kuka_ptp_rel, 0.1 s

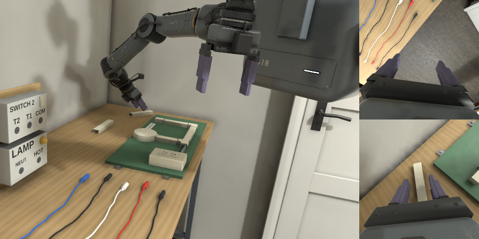R joints 14 87 -91 46 -63 24 56, -106 -811 36, -66 3 -75, 4 100 0, 50. L joints 128 11 -97 120 -69 31 -91, 319 -21 334, 1 -3 -100, -91 42 -2, 94. Torso joints 577. Base. Camera 849 361 451, -70 -65 -29, -71 70 12

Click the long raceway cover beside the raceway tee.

R: PTP_REL {A1 -0.89, A2 -1.00, A3 -0.37, A4 -0.75, A5 1.21, A6 0.65, A7 0.72}
R: GRIP(39.9)
